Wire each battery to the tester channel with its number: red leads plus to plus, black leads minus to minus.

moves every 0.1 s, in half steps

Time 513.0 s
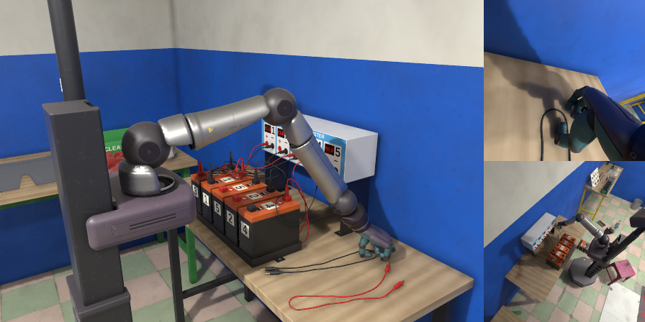C519 R600677517501600506600500492014t517526606i517567607m507544574r490540566l479539560e522553505

Rt501500500
hold
Ri500501501
Rt501505501i501496501
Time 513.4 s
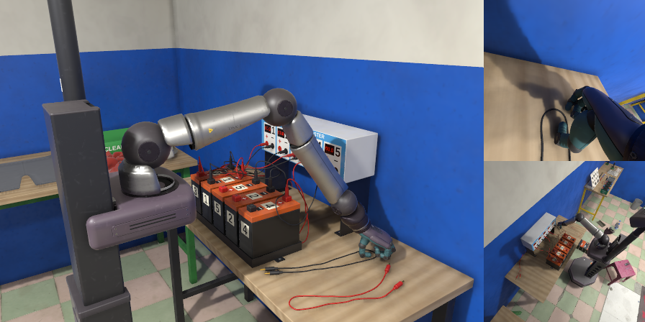C519 R600677517501600507600500492014t517527606i517567607m507544574r490540566l479539560e522553504

R496504498i500496501
R496502500i500496501
Rt500503500i500496500
R496500498i501495500
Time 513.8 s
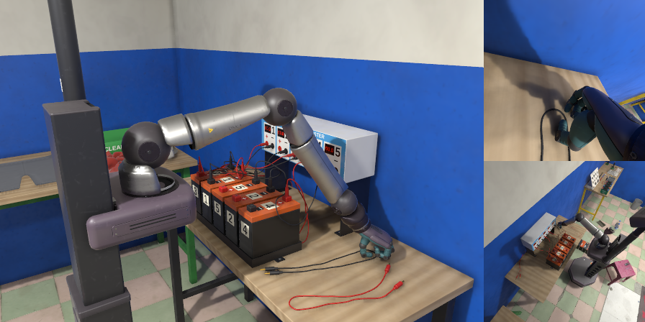C519 R600677517500600507600500492007t518531606i518562607m507544574r490540566l479539560e522553504

Rt500502500
R496500498t500503500i500496500
Rt500503500i500496500
Rt500503500i500496501
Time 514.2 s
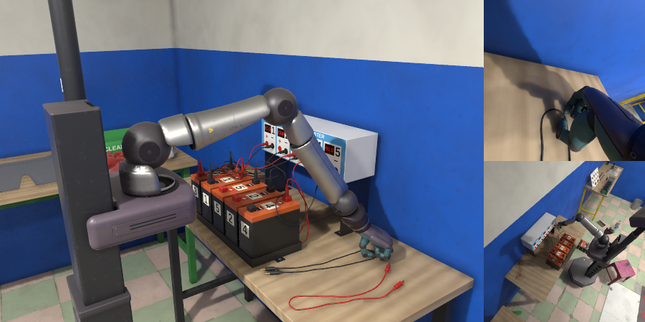C519 R600677517500600507600500492001t518534606i519557607m507544574r490540566l479539560e522553504

Rt500503500i500496501
Rt500503500i500496500
Rt500503500i501495500
Rt500503500
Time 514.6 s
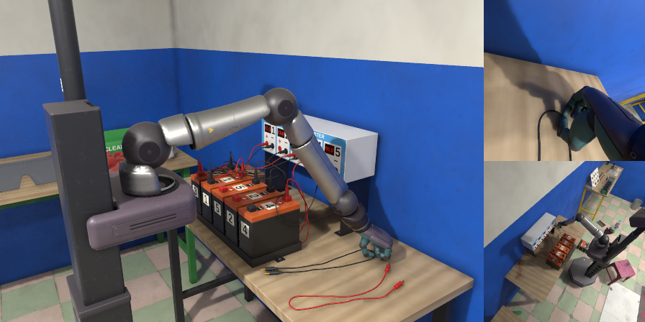C519 R600677517500600507600500492000t518537606i519553608m507544574r490540566l479539560e522553504

R496502498t500503500i501496500
Rt500504500i500496499
Rt500505500
R496502498t500501499i500499499
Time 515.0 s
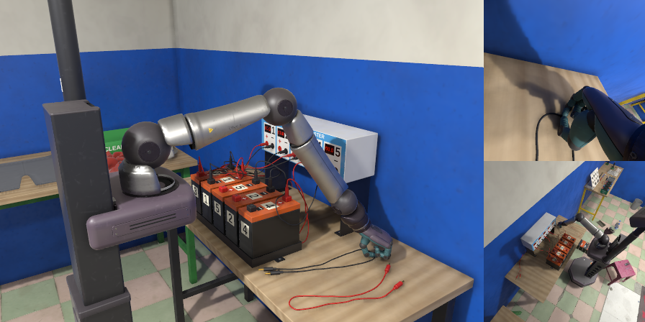C519 R600676517500600507600500492000t517538607i519551608m507544574r490540566l479539560e522553504

R496502498t501505497i501495497m500500499r500500499l500500499
Rt501510494i502490493m500500497r500500497l501500497
Rt502513493i503488492
R496500498m500500497r500500497l501501497
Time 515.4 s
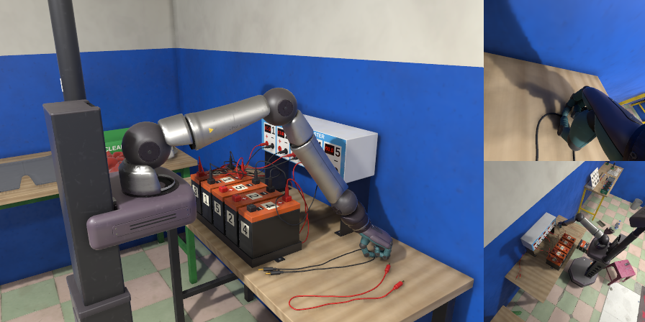C519 R600677517500600507600500492000t517538606i519551608m507544571r490540563l479539557e522553504

Rm500500497r500500497l501501497
Rm500500497r500500497
Rm500500497r500500497l500500498
Rm500500497r500500497l500500498
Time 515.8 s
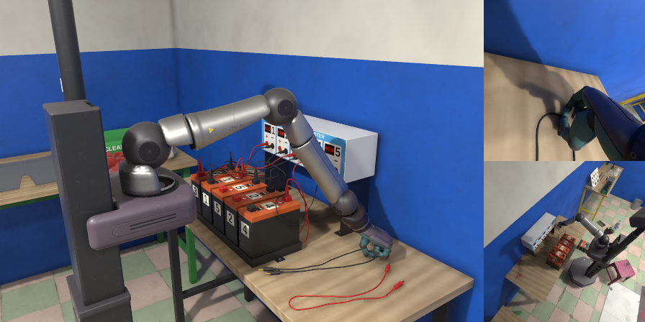C519 R600677517500600507600500492000t517538607i519551608m507544568r490540560l479540554e522553504

Rm500500497l500500498
Rm500500497r500501498l500501498
R498498499m500500497
R499482497501500498500m500501498r500501499
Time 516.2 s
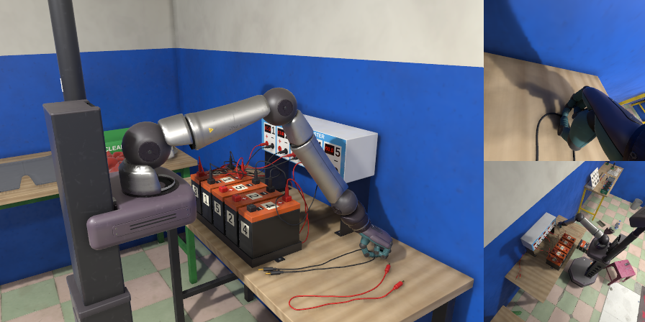C519 R600677517500600507600500492000t517539607i519551608m507544564r491541558l479541552e522553504

R502460494502500496500r499501499l500501499
R508426491501500492500
R512400488502500490500r499501499
R520382483503496488500r500501499e482416464
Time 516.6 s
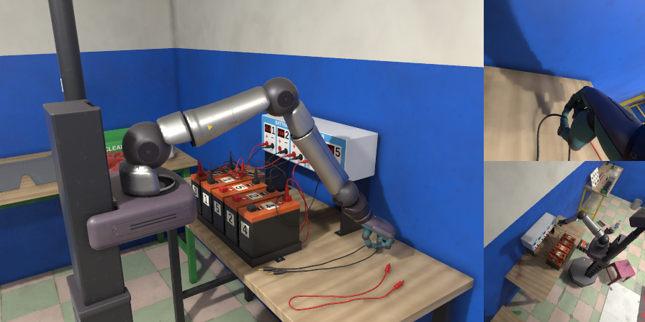C519 R602666516504600508600497492000t517539607i519551608m507545563r490542557l478542551e522546499

R527374477503492488500r500502499
R533372473500490489500
R537370468500488489500
R539372469500488489500
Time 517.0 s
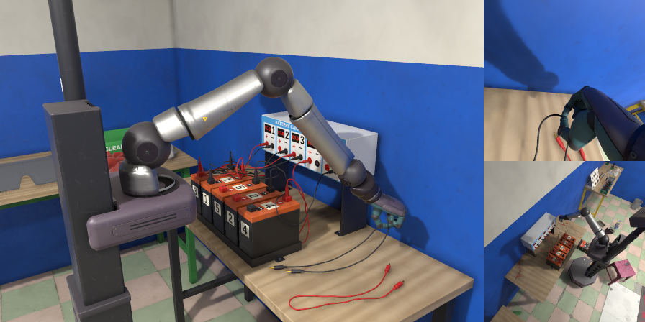C519 R608646512510599508600491497000t517539607i519551608m507545563r490543556l478542551e518533496

R543372466500488489500
R543374464500486489500
R546376463498484488500e475458492
R547382461498484488500e483466480
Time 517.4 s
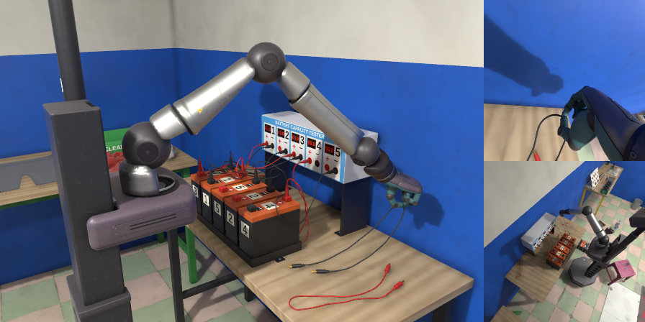C519 R615627507515598509599485505000t517539607i519551608m507545563r490543556l478542551e513524495

R546392459498484488500e488474477
R539410464498488490500e493482482
R529430473499490493500e495488487
R518456484e498494490
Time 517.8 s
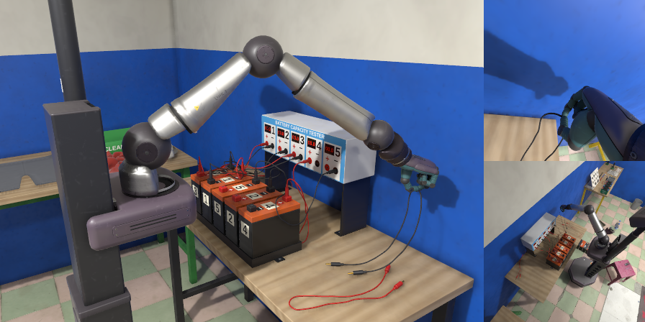C519 R621614502519598509597480511000t517539607i519551608m507545563r490543556l478542551e512520492

R508476491e500498496
Re501500498
R499496497501500498500
hold
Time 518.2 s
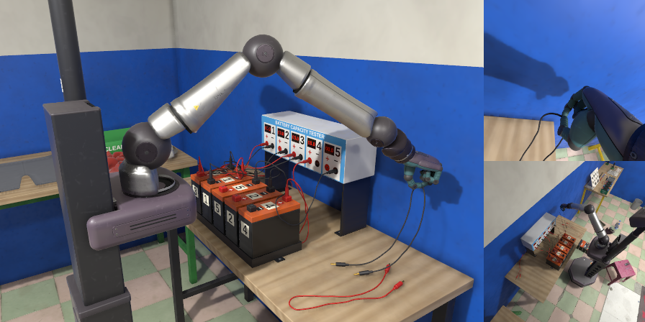C519 R623612501520598510597479512000t517539607i519551608m507545563r490543556l478542551e511520491

hold
hold
R505514498499500497500
R516530494500500496500
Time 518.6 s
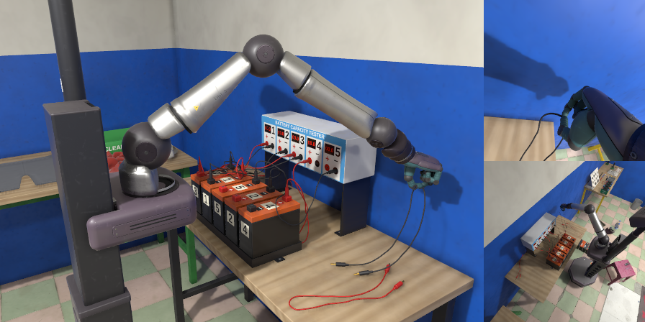C519 R623612501520597510597479512000t517539607i519551608m507545563r490543556l478542551e512520490

R530556491501500492500
R539576486500500489500
R539598484500498489500
R535610484500496489500
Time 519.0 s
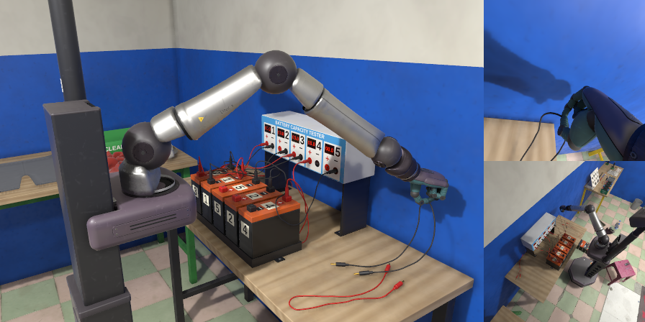C519 R628623500524597510596475513000t517539607i519551608m507545563r490543556l478542551e518528481

R530618486500496489500
R525618487500496489500
R520618489e526650402
R512620492e519646439
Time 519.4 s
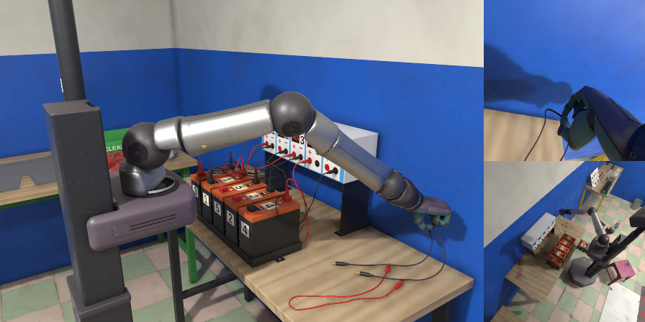C519 R633644498528595510594470515000t517539607i519551608m507545563r490543556l478542551e525549461

R504626500e511642463
R496628505
R492624509501500498500
R488614508
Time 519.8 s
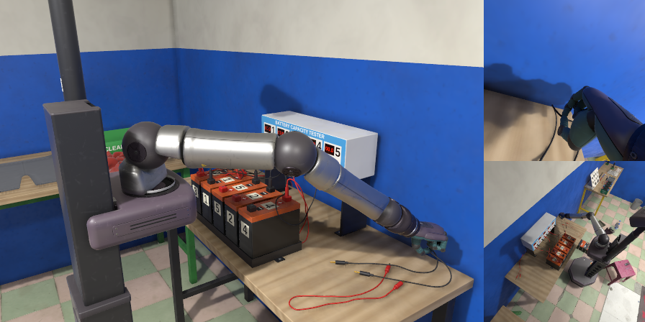C519 R633664499529595510594470516000t517539607i519551608m507545563r490543556l478542551e526570456

R488594508
R489572506
R492544503
R495522502
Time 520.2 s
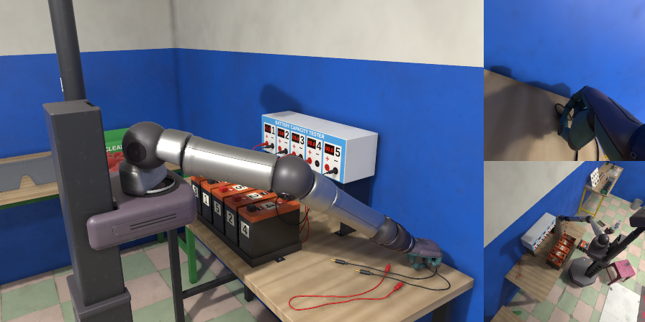C519 R632674499529595510594469515000t517539607i519551608m507545563r490543556l478542551e525584456

hold
hold
hold
hold
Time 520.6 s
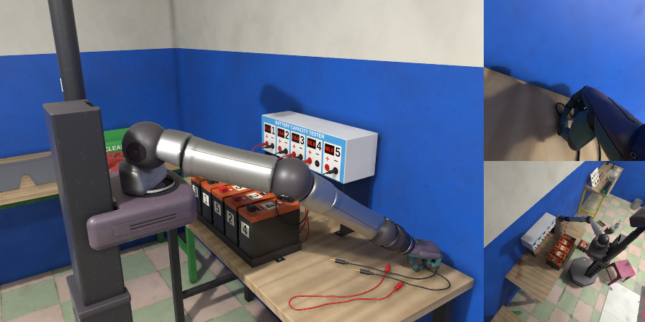C519 R632675500529595510594469515000t517539607i519551608m507545563r490543556l478542551e525585456

hold
R498498504
hold
hold
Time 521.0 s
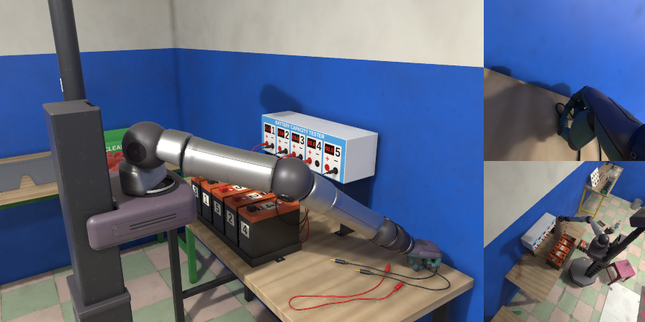C519 R632675500529595510594469515000t517539607i519551608m507545563r490543556l478542551e525585456

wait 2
Rt501510493i502491493r500500501l500500501
Rt501502498i501500497m499499504r500499502l501499503
Rt500493499i499511499m499499509r500499505l501498507
Rt500489501i498514500m499500508r500498505l500498505
Rt500487503i498513501m500500506l500499503
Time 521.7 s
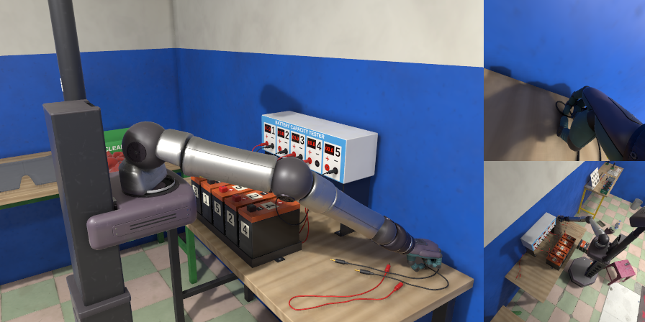C519 R632675500529595510594469515001t518535605i519560607m506544571r490542561l479540556e525585457

Rt500489503i499506501m500499503r500500502l500500502
Rt500491501m500500502r500500502
Rr500500502
Rt500493500m500500501r500500502l501500502
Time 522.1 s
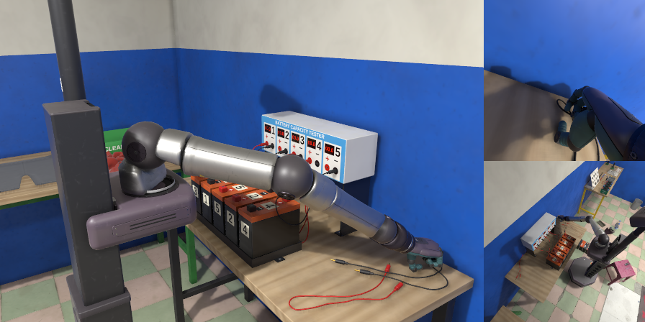C519 R632674500529595510594470515012t518528606i518566608m506544574r490541563l478539558e525584457

Rt499494500r500500502
R497502503t499495500e499502502
R497494503r500499501e502496501
R497472503r500499501e499476491
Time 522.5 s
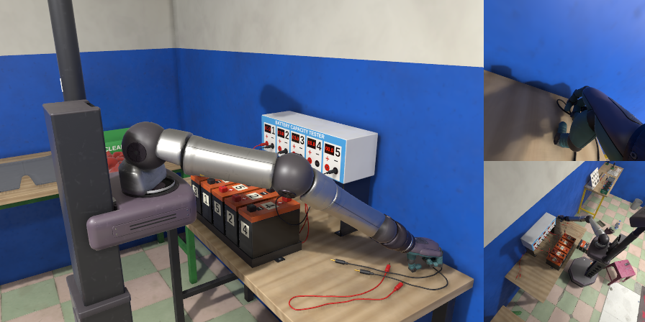C519 R632674500529595510594470515013t517526605i518566608m506543574r490541565l479539560e526583457

R497438501t500498501e504446486
R498424499t500502500e504434486
R497440497t501504500e503446493
Re501470498
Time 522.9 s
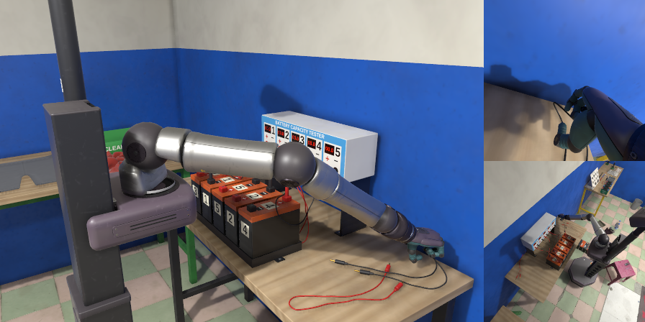C519 R632665500530595510594469515014t517526606i518566608m506543574r490540566l479539560e526575455

Rt500503501
hold
hold
hold
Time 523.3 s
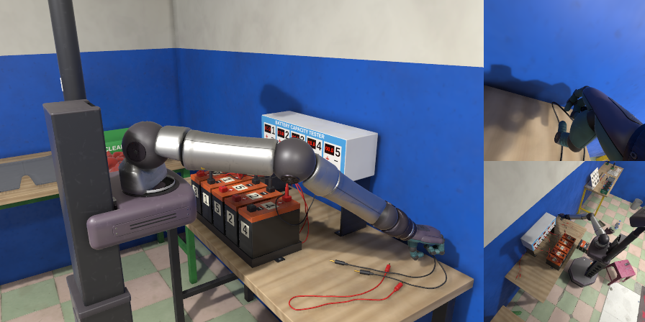C519 R632664500529595510594469515011t517528607i518566608m506543574r490540566l479539560e526573455

R492488503499500502500
R486480507498498504500
R466474514493492510500
R447472519487486514500
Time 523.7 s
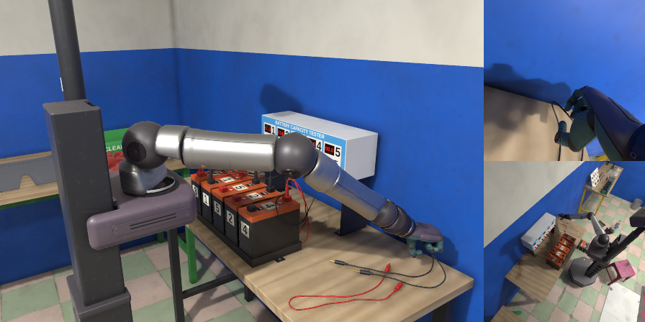C519 R631662501528596510594471517011t517528607i518566608m506543574r490540566l479539560e526569456

R422472521481474520500
R406472517476466525500
R396470510474456526500
R390468503476448525500
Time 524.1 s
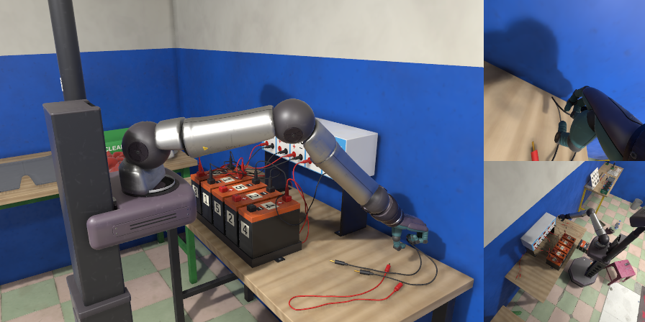C519 R617659504516599502592485535011t517528607i518566608m506543574r490540566l479539560e526551465

R386468497479442524500e474400556
R383472494485438524500
R382484496492436523500
R383498498502434520500
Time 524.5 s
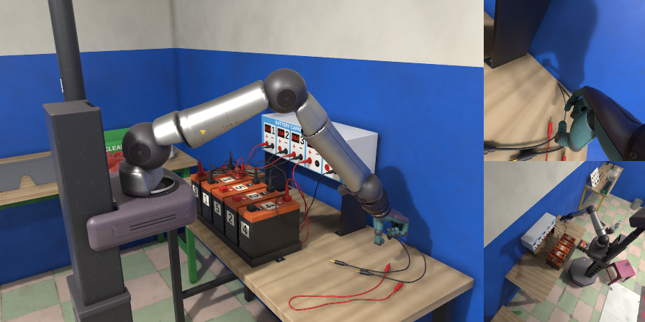C519 R600654503504600496578499563011t517528607i518566608m506543574r490540566l479539560e522537470

R390516503510438517500
R401528508513444514500e499516445
R422534510512454512500e505530457
R444534509509464508500
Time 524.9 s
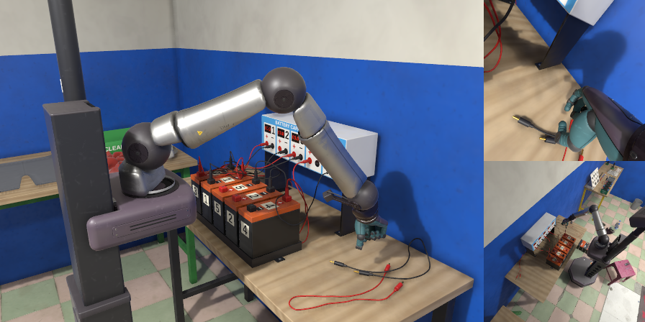C519 R586657504497600500558501582011t517528607i518566608m506543574r490540566l479539560e521537463

R465528507507476505500
hold
hold
R496502500500498500500
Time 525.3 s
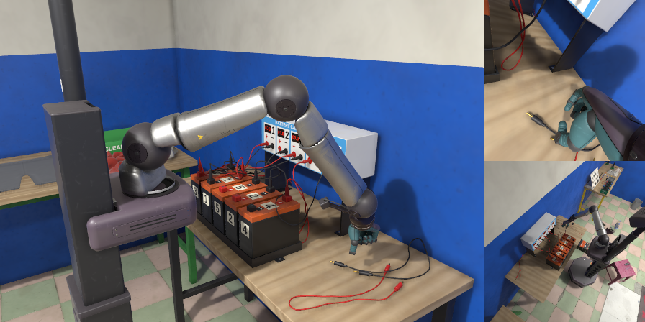C519 R580661505494600503547500589011t517528607i518566608m506543574r490540566l479539560e522540460

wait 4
R498498499
hold
hold
R483516499500504500500
R465534500500508500500
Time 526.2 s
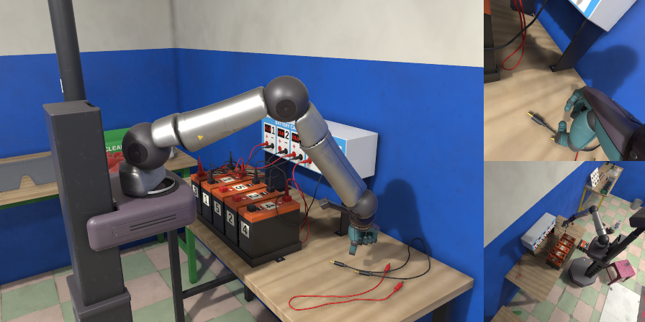C519 R580662505494600503546500589011t517528607i518566608m506543574r490540566l479539560e522541460

R452560501500514500500
R449574502500516500500
R460572503
R475560502e507556468
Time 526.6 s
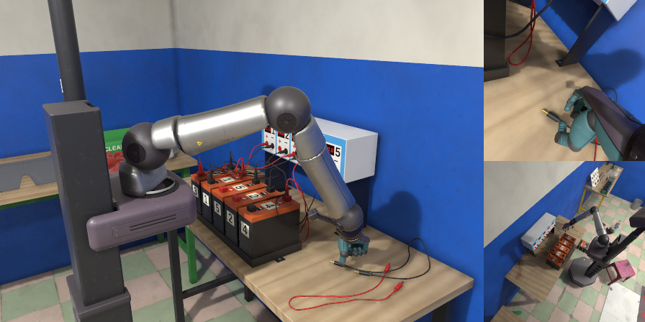C519 R573672505494600504552500585011t517528607i518566608m506543574r490540566l479539560e523547455

R487538501e504538480
hold
hold
hold
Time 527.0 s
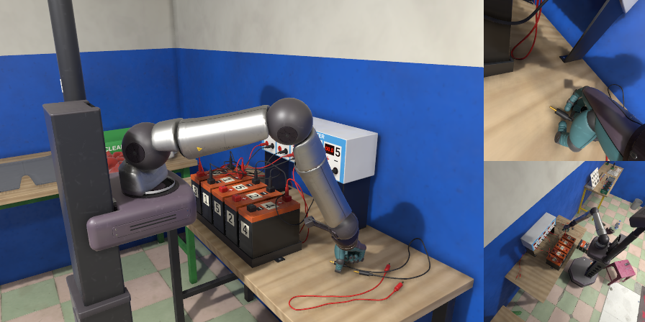C519 R572677505494600504553500585011t517529607i518566608m506543574r490540566l479539560e523551452

hold
Rt500503500i500495500
hold
Rt500503500i500495500
Rt500503500i500495500
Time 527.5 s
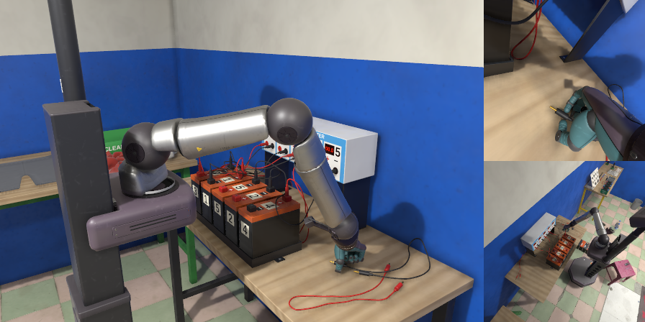C519 R572677505494600504553500585007t517531607i518562608m506543574r490540566l479539560e523551452

hold
Rt500499500i500495500
Rt500497500i500495500
hold
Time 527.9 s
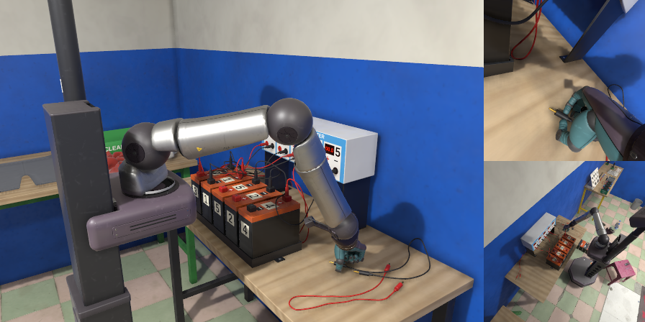C519 R572677505494600504553500585004t517531606i518557608m506543574r490540566l479539560e523551452

Rt501500500i500500499
Rt501511495i501493495m500500498r500500498l500500498
R498502499t502520490i503485490m500500497r500500497
Rt503525485i505480485m500500497l501500497
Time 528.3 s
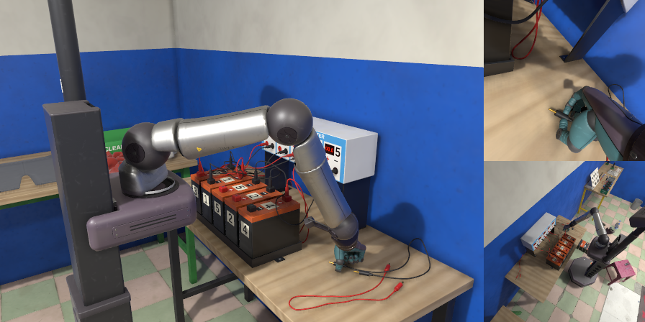C519 R572677505494600504553500585000t518534605i519555606m506543573r490540564l479539558e523551452

Rt503522487m500500497r500500497
Rt503522487i505479485m500500497r500500497l501500497
Rm500500497
Rm500500497r500500497l500500498
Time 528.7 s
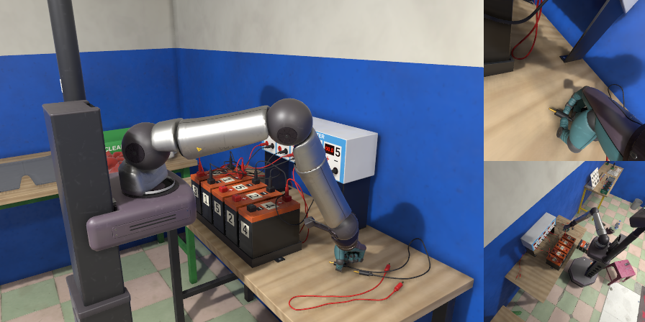C519 R572677505494600504553500585000t517536605i519555607m506543569r490540561l479539555e523551452

R498502499m500500497l500500498
hold
Ri505478484m500500497r500501498l500501498
hold
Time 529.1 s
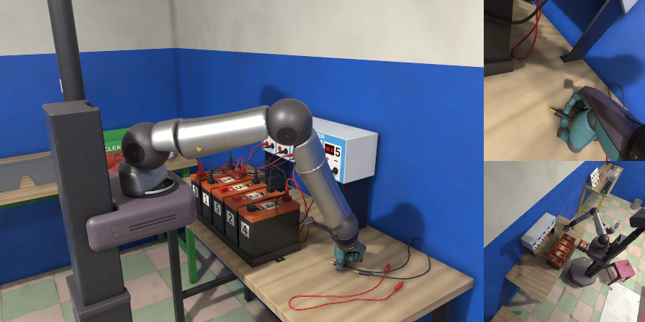C519 R572677505494600504553500585000t517536605i519555607m506543566r490540559l479540553e523551452

hold
R497492501i505478483m500501498r499501499l500501499
R497478501
R497450501
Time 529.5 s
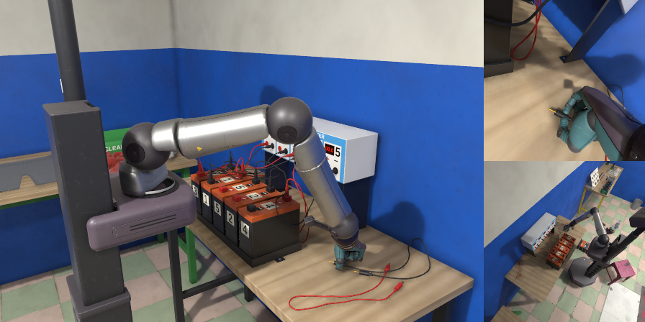C519 R572675505494600504553500585000t517536605i519555608m506544563r490541557l478541552e523550452

R499418502500502500500i505478482m500501500r500501499l500501499
R501384509500506500500e472396525
R501358518500514500500e459376535
R498344530502526501500e448368535
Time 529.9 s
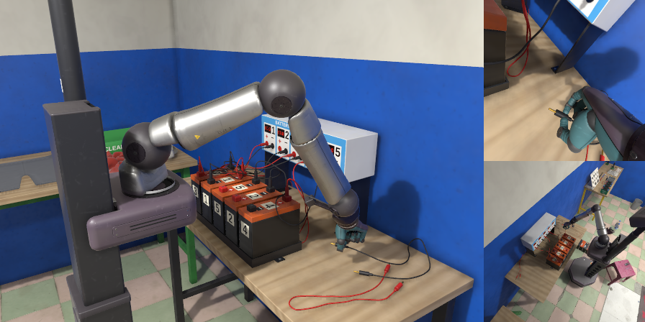C519 R572658507495600504557500582000t517536605i519555607m506545563r490542556l478542551e519537455

R492342540504540500500
R486350548504552500500
R479360554505560498500
R472370560505564498500
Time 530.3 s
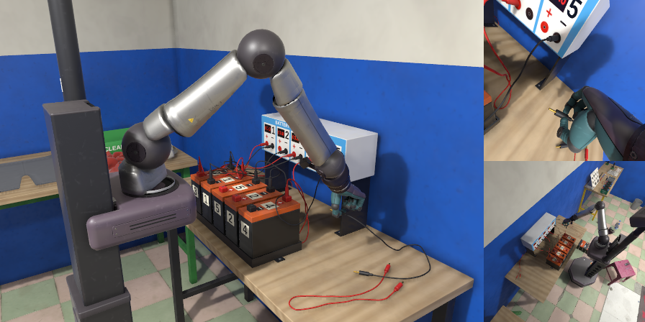C519 R571635514497600508577497564000t517536605i519555608m506545563r490542556l478542551e509517460

R467382562503568499500e424406552
R464396559502564501500e422412582
R464412559501560503500
R466424555498558504500
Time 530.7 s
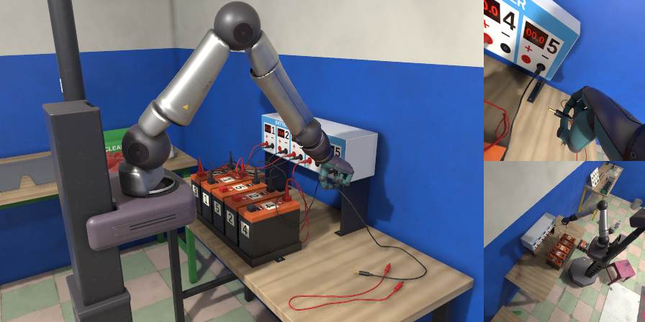C519 R566620523499600510593497538000t517536605i519555608m506545563r490542556l478542551e497503469

R464434554498558506500
R461438557499560508500
R455444561499564513500
R452450567500568515500
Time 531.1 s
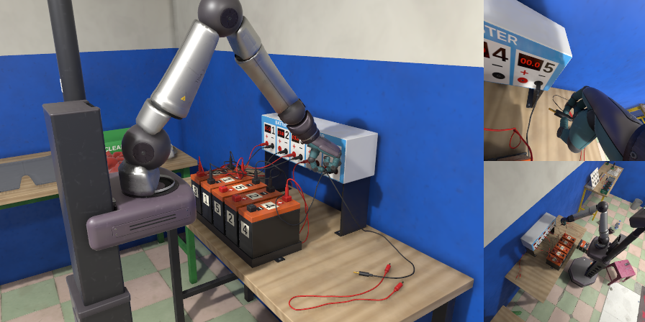C519 R560609533498600509600501502000t517536605i519555608m506545563r490542556l478542551e488496480

R451460570500570520500
R451470575501570522500
R451482575504570526500e521520548
R453496576506572526500e533530551
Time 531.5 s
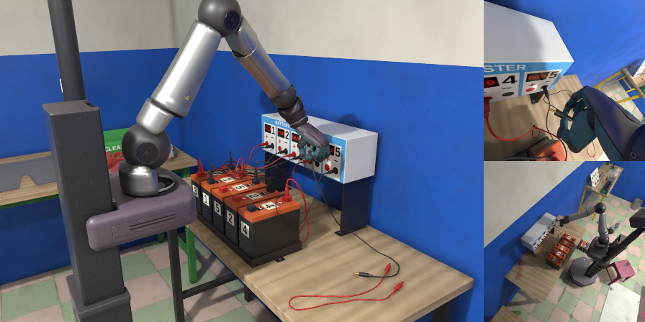C519 R553605545491599513593513465000t517536605i519555608m506545563r490542556l478542551e487496488

R457510575511572526500
R464528576513572525500
R471544574514572523500
R481558570513568521500
